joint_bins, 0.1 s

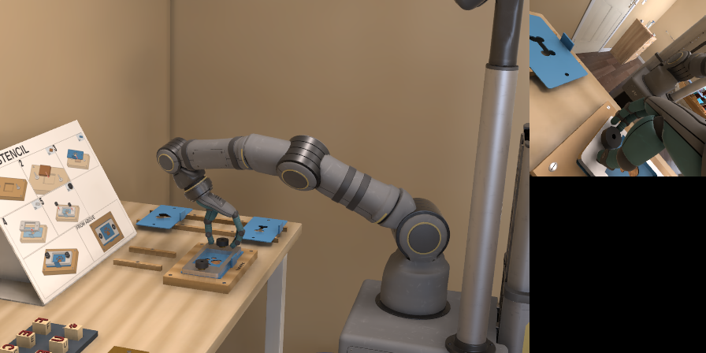R joints -15 57 -43 56 20 111 155, 486 -66 895, 1 -1 -100, -100 -8 -1, 38, tips 13 14 104, 21 65 105, 6 64 106. Torso joints 479. Base. Camera -50 1587 1549, 25 -93 -28, -96 -27 4

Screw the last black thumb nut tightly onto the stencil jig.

126 126 128 130 124 126 122 118 128 129 128 128 128 128 127 127 128 128 128 128 128
